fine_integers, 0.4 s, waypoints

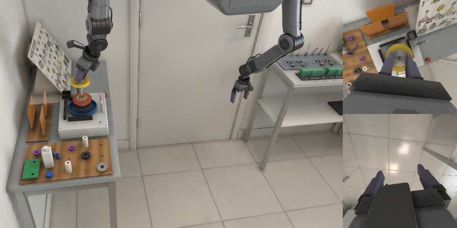R 170 -270 670, 0 0 -100, 11 -99 0, 94. L 72 687 1035, 28 34 -90, 77 -64 0, 33. Base. Camera -1148 839 1777, 71 -35 -61, -38 -92 8
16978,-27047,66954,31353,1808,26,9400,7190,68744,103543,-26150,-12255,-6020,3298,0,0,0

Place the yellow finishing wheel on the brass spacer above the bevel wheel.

17025,-27039,66908,31353,1808,27,9400,7190,68744,102043,-26147,-12269,-6019,43,-11,-22,3
